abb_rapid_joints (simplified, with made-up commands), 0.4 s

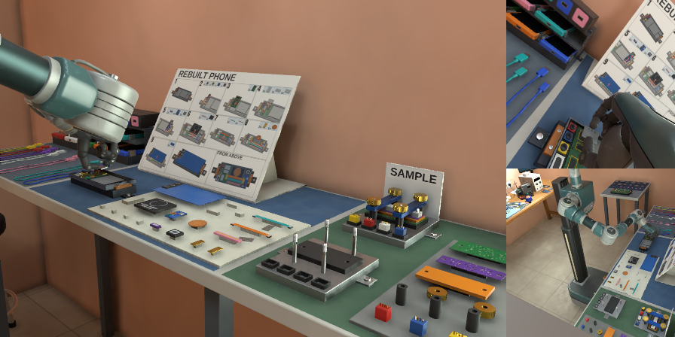R joints 63 3 -88 86 20 -84 87, 551 169 33, 11 2 -99, 99 -1 11, 6, tips 18 32 106, 18 61 108, 7 45 63, -10 42 56, -22 42 51. Torso joints 686. Base. Camera -48 -876 332, 72 65 -25, 68 -74 1
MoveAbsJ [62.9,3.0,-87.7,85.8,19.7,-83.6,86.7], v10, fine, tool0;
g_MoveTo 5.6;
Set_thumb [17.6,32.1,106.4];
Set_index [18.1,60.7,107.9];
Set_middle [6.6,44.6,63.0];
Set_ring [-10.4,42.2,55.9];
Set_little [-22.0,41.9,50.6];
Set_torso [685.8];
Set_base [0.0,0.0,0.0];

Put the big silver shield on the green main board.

MoveAbsJ [62.0,3.2,-88.1,85.6,18.7,-82.7,87.4], v30, fine, tool0;
g_MoveTo 0.0;
Set_thumb [17.8,37.8,103.1];
Set_index [19.3,54.7,104.5];
Set_middle [6.6,44.6,62.9];
Set_ring [-10.6,42.4,55.8];
Set_little [-21.6,41.9,50.4];
